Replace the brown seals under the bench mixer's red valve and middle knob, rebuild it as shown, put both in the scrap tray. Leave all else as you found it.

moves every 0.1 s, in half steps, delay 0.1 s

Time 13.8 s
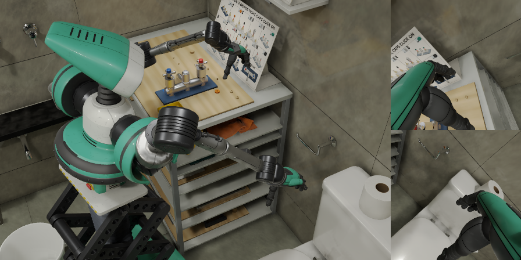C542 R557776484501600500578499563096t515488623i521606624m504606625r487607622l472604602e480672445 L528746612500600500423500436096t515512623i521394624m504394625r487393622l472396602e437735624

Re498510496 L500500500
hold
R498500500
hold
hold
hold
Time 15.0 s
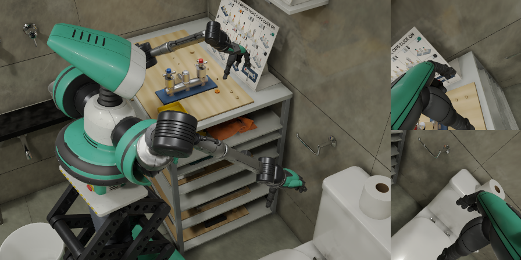C542 R556777484500600500578499563096t515488623i521606624m504606625r487607622l472604602e480675444 L528746612500600500423500436096t515512623i523395624m505394625r488440612l475426609e438736624

Ll501509467
Lr500500496l500499486
Li500502501r500499495l500499495
L493502510500508500500t500494501i500509501m500506500l500499497
L480504527500518500500t500489501i500514501m500512500
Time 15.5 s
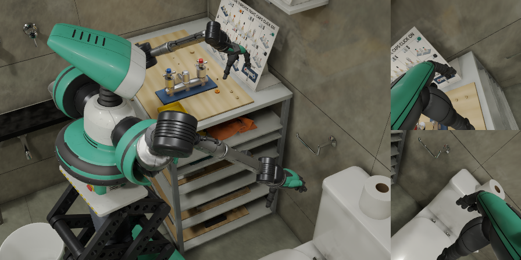C542 R556777484500600500578499563096t515488623i521606624m504606625r487607622l472604602e480675444 L528746612500600500423500436096t515512623i523395624m506394625r490461569l479461561e438736624

L469506542500528500500t500488501i501512500m500512500
L465508550500536500500t500488500i501510500m500512500
L463508554500538500500t500488500i500511500m500512500
L461508555500538500500t500487500i500511500m500512500
L461508555498538500500t500488500i500511500m500512500
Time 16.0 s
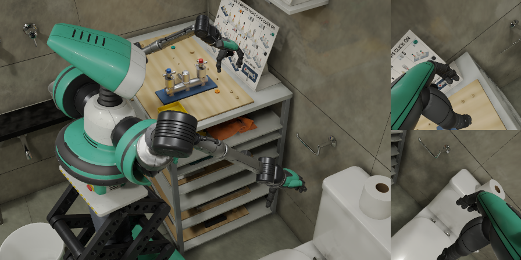C542 R556777484500600500578499563096t515488623i521606624m504606625r487607622l472604602e480675444 L520748623499600501409500459066t515494624i524415626m506412625r490460566l478461560e427741632

L461508555498538500500t500489500i500512500m500512500
L461508555500538500500t500490500i500506500m500512500
L461508555500538500500t500491500i500506500m500505500e459504517
L464508556500538500500t500497500m500504500e463500512
L464508556500538500500t500497500
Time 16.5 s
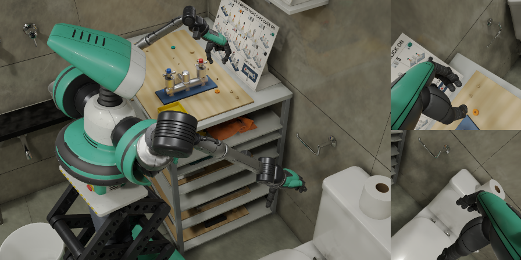C542 R556777484500600500578499563096t515488623i521606624m504606625r487607622l472604602e480675444 L510750638499600500400499495033t515477624i524429626m506430625r490460566l478461560e414744638

L461508555500538500500t501492498i499505498m500506498r500500499l501500499
L461510553500538500500t500498500i500500499m500501500r499500500l501500500
L463508554500538500500i500499500r500500501
L464508556500538502500r500500501
L463508554500538502500
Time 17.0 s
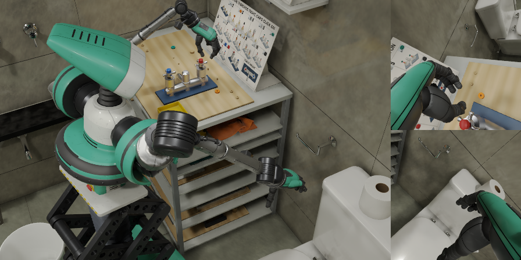C542 R556777484500600500578499563096t515488623i521606624m504606625r487607622l472604602e480674444 L499752653500600500405500530025t515473624i524433625m506433625r490460566l479461560e408744640

L463508552500538500500t500501500
L467506546500532500500
L474506536500524500500
L485502521502514500500
L494500506502506502500
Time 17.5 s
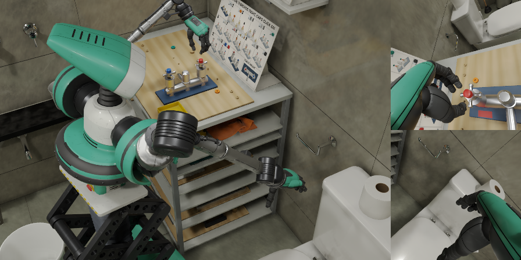C542 R556777484500600500578499563096t515488623i521606624m504606625r487607622l472604602e480674444 L490755666500600499419501558027t515474624i524432625m506433625r490460566l479461560e411740639

hold
hold
hold
Le492492505
Le484480507
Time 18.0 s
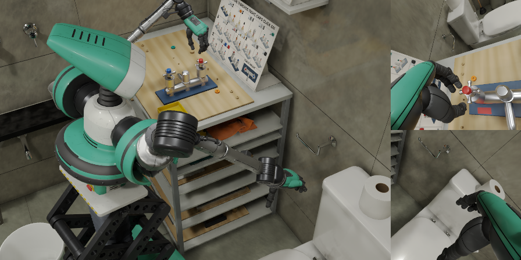C542 R556777484500600500578499563096t515488623i521606624m504606625r487607622l472604602e480674444 L490755666499600500420499561027t515474624i524432625m506433625r490460566l479461560e412739639

L500500500e480474507
Le480470507
Le480470505
Le486468505
Le486470503
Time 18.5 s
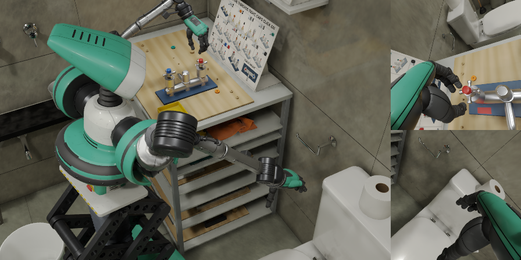C542 R556777484500600500578499563096t515488623i521606624m504606625r487607622l472604602e480675444 L490755666499600500420499560027t515474624i524432625m506433625r490460566l479461560e407732641

Le486470501
L498500500e488470501
Le492470501
Le494470498
Le494466496
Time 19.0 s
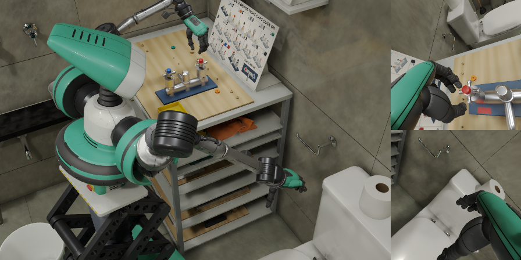C542 R556777484500600500578499563096t515488623i521606624m504606625r487607622l472604602e480675444 L490755666499600500420499561027t515474624i524432625m506433625r490460566l479461560e404724641

hold
Le498486498
hold
hold
hold
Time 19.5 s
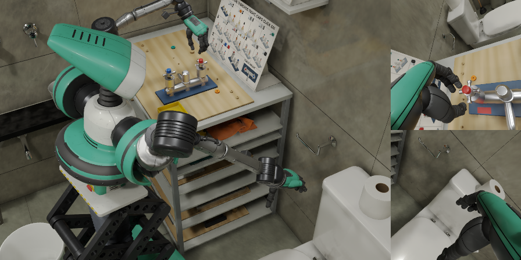C542 R556778484500600500578499563096t515488623i521606624m504606625r487607622l472604602e480675444 L490755667500600500420500560027t515474624i524432625m506433625r490460566l479461560e403718641

L509508489
L519518479
L519528477500502500500
L513534485
L505536492
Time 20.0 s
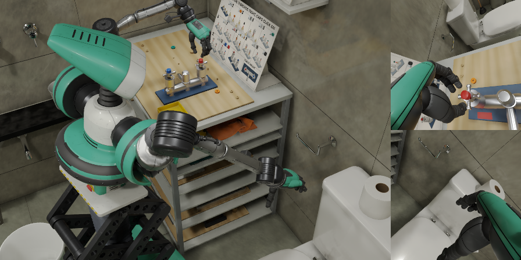C542 R556777484500600500578499563096t515488623i521606624m504606625r487607622l472604602e480675444 L493758663499600500421499561027t515474624i524432625m506433625r490460566l479461560e404719641

L502532498
L500520500
hold
hold
hold
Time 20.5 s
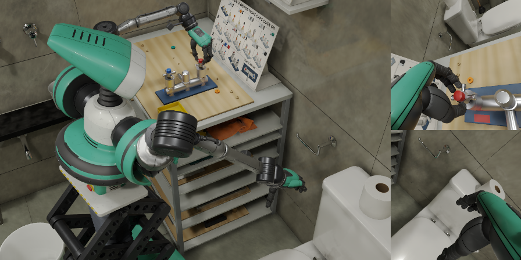C542 R556777484500600500578499563096t515488623i521606624m504606625r487607622l472604602e480675444 L494765662499600500421500561027t515474624i524432625m506433625r490460566l479461560e404722641

L498498500t500495500i500504500m500505500
L500496500
L500496500t500495500i500504500m500505500
Lt500496500i500504500m500505500
Lt500496500i500504500m500505500
Lt500501500i500505500m500506500
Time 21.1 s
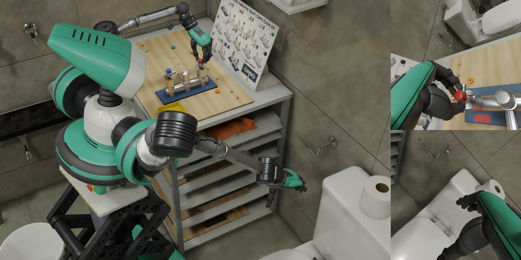C542 R556777484500600500578499563096t515488623i521606624m504606625r487607622l472604602e480675444 L494765662499600500421500561016t515469625i524437625m506439626r490460566l479461560e404722641

Li500505500m500500499
Lt500492498i499502499m500504498r500500499
Lt502480494i499505498m500508496r500500497l500500498
Lt502477492i498507497m500510496
Li499508497r500500497l501500497
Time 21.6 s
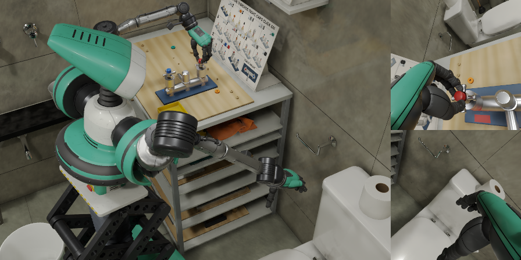C542 R556777484500600500578499563096t515488623i521606624m504606625r487607622l472604602e480675444 L494765662499600500421499561012t515468624i524440625m506441626r490460565l479461559e404722641

Lt502480493i498509497m499511495r500500497
Lr500500497l501500498
Lr500500497l500500498
hold
L500496498r500499497l500500498
L500490498
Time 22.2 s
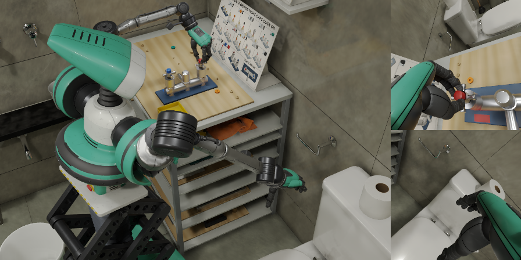C542 R556777484500600500578499563096t515488623i521606624m504606625r487607622l472604602e480675444 L493765662499600500421500561011t515467624i523440625m505441625r490460560l479461554e404722641

L500482500r500499498l500499498
L500470498t502479492i499510496r500499498l500499498
L496466500t501481493
L475476516r499499499l500499499e484486499
L452488533i498509497r499499499
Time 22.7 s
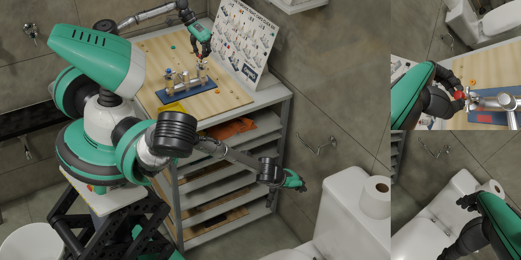C542 R556777484500600500578499563096t515488623i521606624m504606625r487607622l472604602e480675444 L493759662500600500421500561010t516466624i524441625m505442625r490459557l478459552e404721641

L435516544
L425544549
L425558549
L427562549
L427564547e464520504
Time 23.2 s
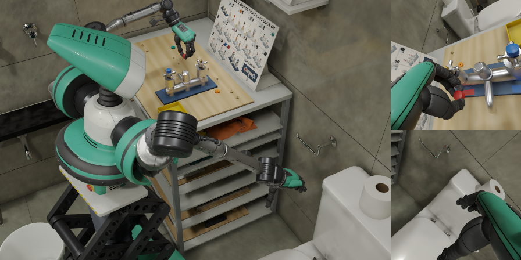C542 R556777484500600500578499563096t515488623i521606624m504606625r487607622l472604602e480675444 L474768675500600500421500561010t516466624i524440625m505442625r490458556l478459551e393724643

L427562547e466518500
L429564547e474522500
L433566544e484522501
L450564533
L471560518
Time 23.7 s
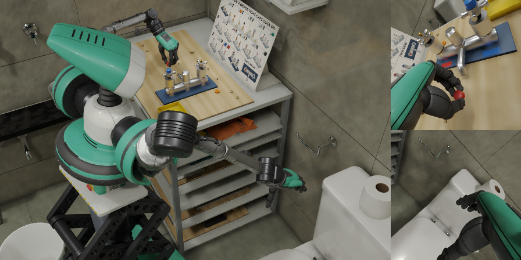C542 R556777484500600500578499563096t515488623i521606624m504606625r487607622l472604602e480674444 L455785687500600500421500561010t516466624i524440625m505442625r490458556l478459551e385730643

L488548507
L496534502
L500518500t500481494m500509496r500499500
hold
Lt500480492i498510496m500510495
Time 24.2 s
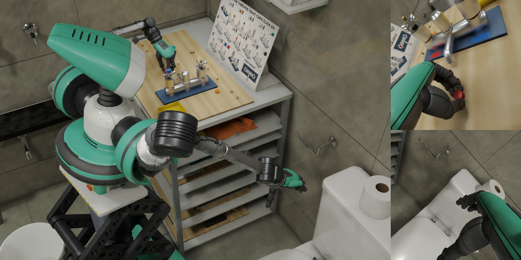C542 R556777484500600500578499563096t515488623i521606624m504606625r487607622l472604602e480674444 L453795689500600500421500561010t516466624i524440625m505442625r490458556l478459551e385734643

Lt500481493
Lt500486495i499507497m500507497
Lt500495499i500502499m500502499
Lt500501500i500499500m500499500
Lt500501500i500499500m500499500
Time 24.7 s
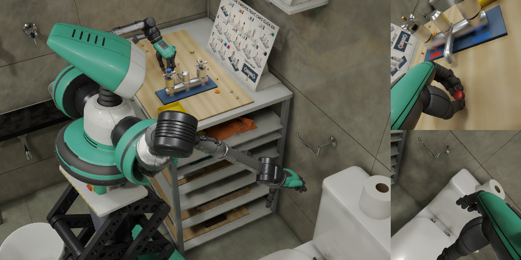C542 R556777484500600500578499563096t515488623i521606624m504606625r487607622l472604602e480674444 L453795689499600500421499561012t516467624i524440625m505441625r490457556l478459551e385734643

L500498500t500502500i500498500m500499500
L500480500t500502500i500498500m500498500
L502458498t500505500i499495500m500494500r500501501l500501501
L513440491r500501504l500501504
L527436482m501496500l500501503
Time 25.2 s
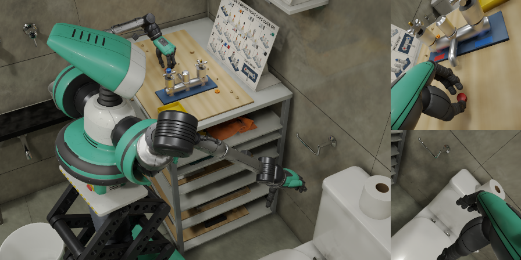C542 R556777484500600500578499563096t515488623i521606624m504606625r487607622l472604602e480674444 L453789689499600500421499561021t516472624i524435625m505436626r490458557l478459552e384733643

L535446478r500501507l501501506
L533464478r500501505l501501504
L519482487t499500500r500501504l501501504
Lr500500502
hold
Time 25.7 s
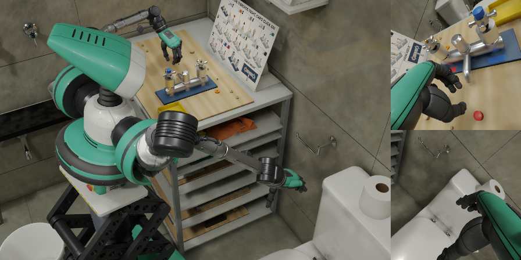C542 R556778484500600500578499563096t515488623i521606624m504606625r487607622l472604602e480674444 L460779684499600500421499561025t515473624i523433625m506433626r490460565l479461559e385729643

L500500500r500500501
hold
Lt500504501i500494502m500504497
Lt500516502i498482503m499516486
Lt500529501i496470501m499523467
Lt501532498i495470497m500516462
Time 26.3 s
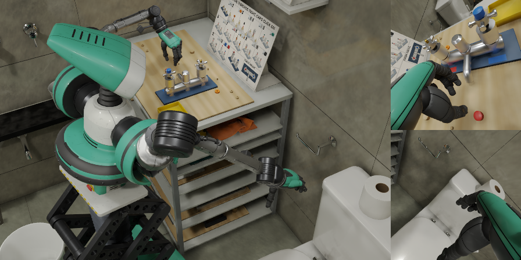C542 R556777484500600500578499563096t515488623i521606624m504606625r487607622l472604602e480674444 L460779684499600500421500561036t515484626i522420628m506446615r490460566l479461560e386729643

Lt501523496i494481495m501505471
Lt500511497m501501486
Lm500501494
Lm500500495
hold
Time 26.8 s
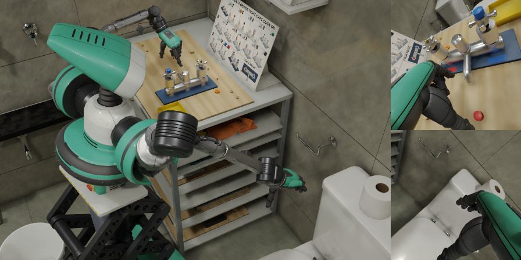C542 R556777484500600500578499563096t515488623i521606624m504606625r487607622l472604602e480674444 L460779684499600500421500561069t515512623i516398625m506457577r490460566l479461560e386729643

L502496498t500492501i499502500e500490500
L517480489500496500500t500487501i499508500
L535462478500492500500t500486500i500510500
L548446469500488500500t500488494i500507498
L556442462500486500500t500488487i500508490
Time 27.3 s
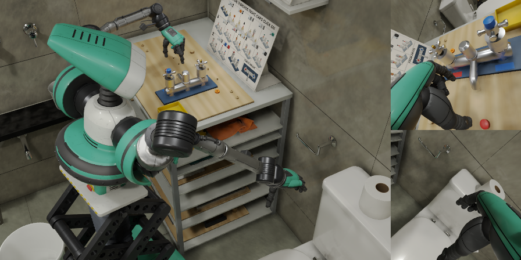C542 R556777484500600500578499563096t515488623i521606624m504606625r487607622l472604602e480675444 L465774681499600500418500558050t515497624i515409626m506456575r490460566l479461560e386727643

L565446458500486500500t501489484i501512482
L571456455500484500500t501491489i501510485
L575472451500484500500i501509492e528478496
L575492449500484500500t500497498i500503498
L567512456500484498500t500495499i500505500
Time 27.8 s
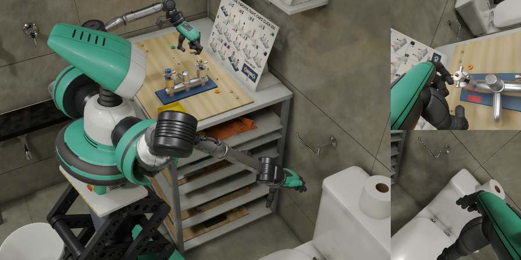C542 R556777484500600500578499563096t515488623i521606624m504606625r487607622l472604602e480675444 L484762669499600500411499545027t516482607i516426608m506456575r490460566l479461560e392721643

L556530464500486498500i500503499m500500499r500500499
L531536480t500499500i500502500m500500499r500500501
L510536493i500502500r500500501
L498532500t500495499i501508498m500500498r500500498l500499498
L498526500t500498500i500500501m500500501r500500499l500499500
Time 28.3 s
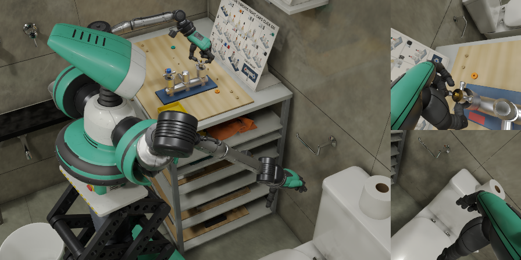C542 R556778484500600500578500563096t515488623i521606624m504606625r487607622l472604602e480675444 L494771662499600500408499538021t516479606i517430607m506456574r490460566l479461560e397723643

L498512500i500498501m500500501l500500501
Lr500500501
L500500500
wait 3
Lt501495500i500505500
L500498500
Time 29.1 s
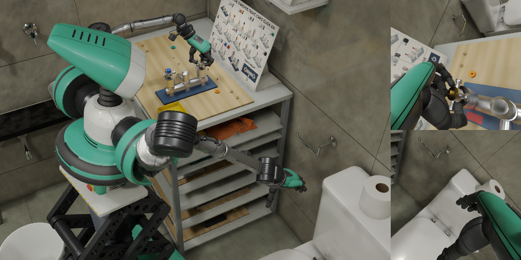C542 R556777484500600500578499563096t515488623i521606624m504606625r487607622l472604602e480675444 L494773663499600500408500538019t516477607i517430608m506456574r490460566l479461560e396725643

Li501505500
Li501505500
Lt500498500i500505500
Lt500501499i500502499l500500499
Lt500497498i501504497m500500498r500500498l500500498
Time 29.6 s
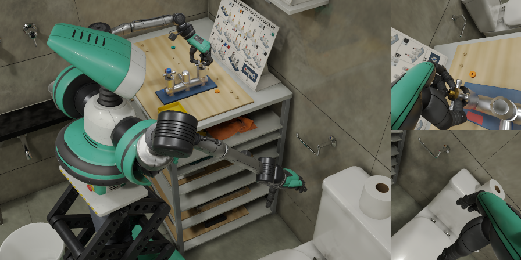C542 R556777484500600500578499563096t515488623i521606624m504606625r487607622l472604602e480675444 L494773663499600500408500538012t517473607i517436609m506456574r490460566l479461560e396724643

Lt500494497i501506496m500500497r500500497l501500497
Lm500500497r500500497
Lt501493498i502509497m500500497r500500497l501499497
Li502509497m500500497r500500497
Lm500500497r500500497l500500498
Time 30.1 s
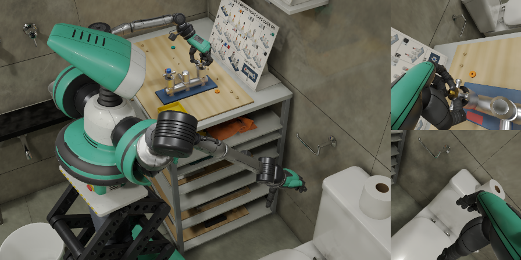C542 R556777484500600500578499563096t515488623i521606624m504606625r487607622l472604602e480675444 L494773663499600500408500538010t518471606i518436608m506456570r490460562l479460556e396724643

Li501509496m500500497r500500497l500500498
hold
Lm500500497r500499497l500499498
hold
L500494500
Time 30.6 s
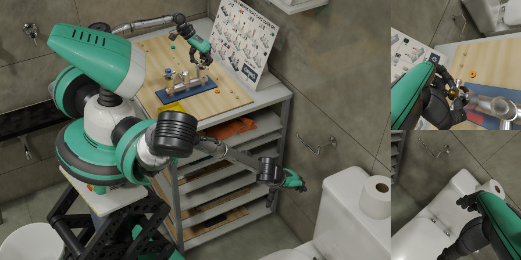C542 R556777484500600500578499563096t515488623i521606624m504606625r487607622l472604602e480675444 L494773663499600500408500538010t518471607i518436608m506456565r490459558l479460553e396724643

L500484500m500499498r499499499l500499499e500486498
L500466500
L498452500
L497450512500494500500r500498499
L492458533500488500500
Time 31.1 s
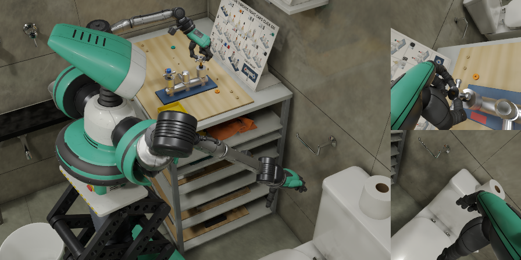C542 R556777484500600500578499563096t515488623i521606624m504606625r487607622l472604602e479675444 L494765663500600500407500538010t518471607i518436608m506455563r490458556l478458551e397721642

L485484553500482500500
L482516567500474500500
L481544571500474500500
L482562565502476500500e496518502
L484570557502478500500e498520502
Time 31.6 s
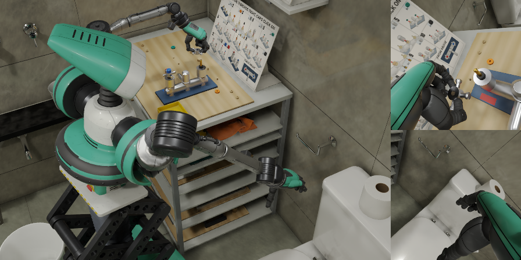C542 R556777484500600500578499563096t515488623i521606624m504606625r487607622l472604602e479675444 L490768679500600499402500518010t518471607i518436608m506455563r490457556l478458551e396722643

L483572553502480500500e502522502
L483574553500480500500
L485570555500480500500
L489568545502484500500
L494558526502490500500
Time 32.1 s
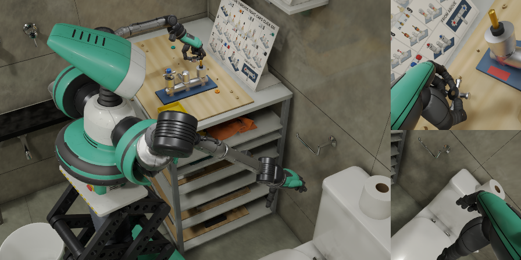C542 R556777484500600500578499563096t515488623i521606624m504606625r487607622l472604602e480675444 L485788694499600499400499499010t518471607i518436608m506455563r490457556l478458551e399729643

L497546512
L500538504
L500526500
hold
hold
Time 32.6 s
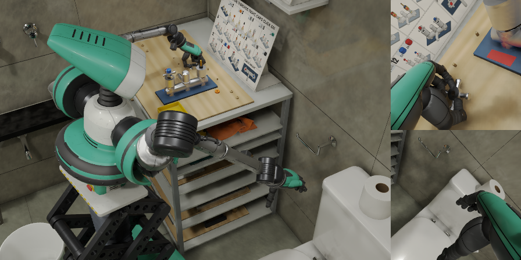C542 R556777484500600500578499563096t515488623i521606624m504606625r487607622l472604602e480675444 L485799696499600500400499497010t518471607i518436608m506455563r490457556l478458551e402736642

L500500500500498500500t499495498i501507497
Lt500498499i501503499
Lt500501500i500499500
L500498500t500502500
L500478498t500502500i500498500
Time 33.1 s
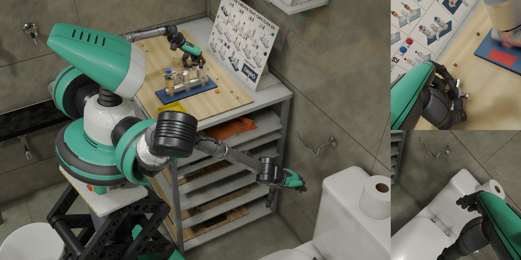C542 R556777484500600500578499563096t515488623i521606624m504606625r487607622l472604602e480675444 L485799696499600500400499496012t518472607i518435609m506455563r490457556l478458551e401736642

L500456496500502500500t500503500i500498500
L503438488500508500500t500503500i500497500e492468501
L506432474500516500500t499501500m500501505r500501502l500501503
L511430459500524500500i499498499m500500506r500502506
L515434447500532500500m500500506r500501504l501503504
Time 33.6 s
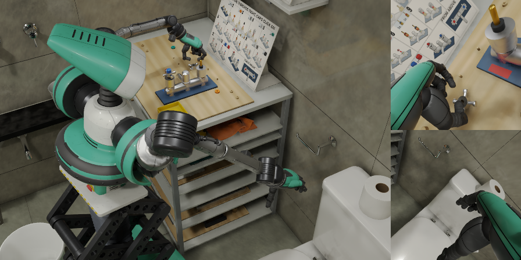C542 R556777484500600500578499563096t515488623i521606624m504606625r487607622l472604602e480675444 L486785692499600500400499504016t518475607i518432609m506456566r490458557l478459553e399730643

L516436441500534500500m500500506r500503504l501502503
L516434441498534500500m500501505r500502504l501501503
L516436441498536500500
L516440441498536500500r500500502l500500502e518474493
L516454441500536500500m500500501r500500502
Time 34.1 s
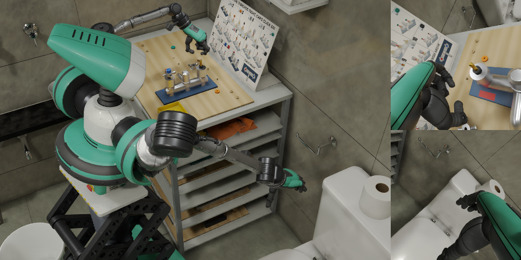C542 R556777484500600500578499563096t515488623i521606624m504606625r487607622l472604602e480675444 L490768677500600500407500536016t517475607i517431608m506457574r490461564l479461558e400724642

L516474443500534502500r500499502l500500501
L513504449498530502500l500500501
L511528457498526500500
L506546476498514500500
L501552492
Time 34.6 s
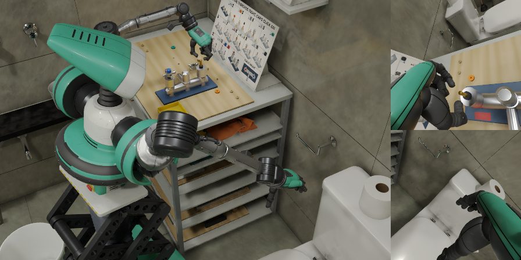C542 R556778484500600500578499563096t515488623i521606624m504606625r487607622l472604602e480674444 L494767663499600500420499561016t517475607i517431608m506457574r490460566l478461559e404723641

L500546500
L498534500e498508502
L498518500
hold
hold
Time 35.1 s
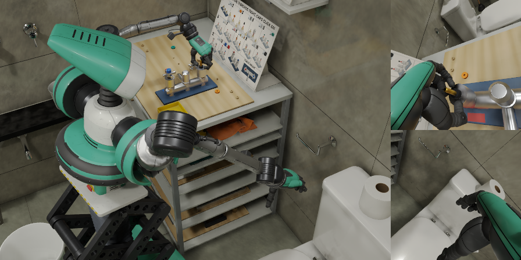C542 R556777484500600500578499563096t515488623i521606624m504606625r487607622l472604602e480675444 L494776663499600500421500561016t517475607i517431608m506457574r490460566l478461559e404727642

L502500500t500497500i500503500
L502500500500502500500t500495500i500505500
L502500498
Li500505500
Li500505500
Lt500498500i500505500
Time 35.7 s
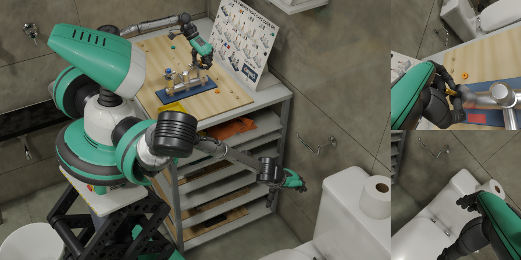C542 R556777484500600500578499563096t515488623i521606624m504606625r487607622l472604602e480675444 L494776663499600500421500561008t517470607i518437608m506457574r490460566l478461559e405727642

Lt500497500i500505500
Li500501500
Lt501499498i501502498m500500499r500500499
Lt501497497i501504497m500500497r500500497l501499498
Lt501496497i501506497l501499497
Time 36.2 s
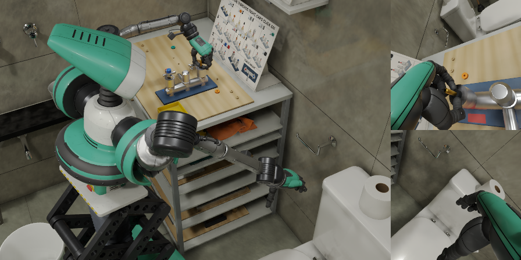C542 R556777484500600500578499563096t515488623i521606624m504606625r487607622l472604602e480675444 L494776663499600500421500561006t518469606i518440608m506457574r490460566l478461559e405727642

L500498500t500495498i501506498m500500497r500500497
L500492500m500500497r500500497l501500498
L500484500m500500497r500500497l501500498
L500472500t500496498m500500497r500500497l500500498
L500460500
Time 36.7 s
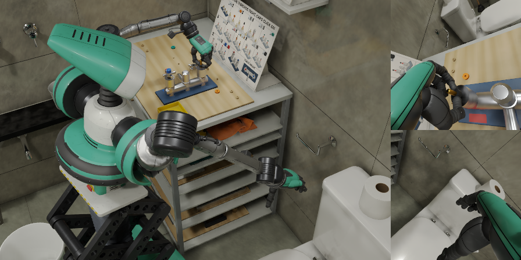C542 R556777484500600500578499563096t515488623i521606624m504606625r487607622l472604602e480675444 L494774663499600500421500561004t518467606i519440608m506457568r490460561l479460555e405726642

L500454500m500500497r500499497l500500498
L494456500
L473462510m500500497r500499498l500499498
L443474522e454488507
L420502531m500499498r499499499l500499499e432500508
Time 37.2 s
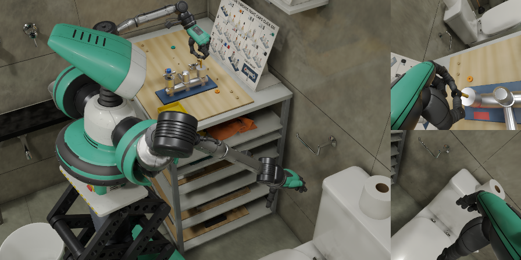C542 R557778484500600500578500563096t515488623i521606624m504606625r487607622l472604602e480675444 L490763664499600500421499561004t518467606i519440608m506457564r490459557l479460552e403723642

L408530536e424510507
L408552536
L414560534m500499500r500499499l500499499
L416564531
L416562531
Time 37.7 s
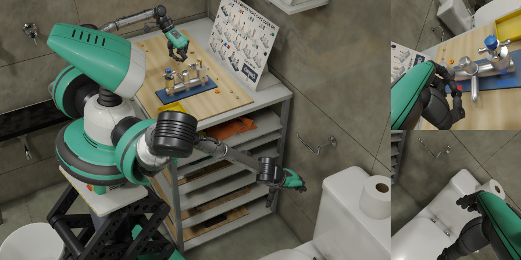C542 R556777484500600500578499563096t515488623i521606624m504606625r487607622l472604602e480675444 L467774673500600500421500561005t518467606i519440608m506455563r490458556l478458551e384726643

L418566531
L424570529
L445570520
L471564512
L488550505e502508500
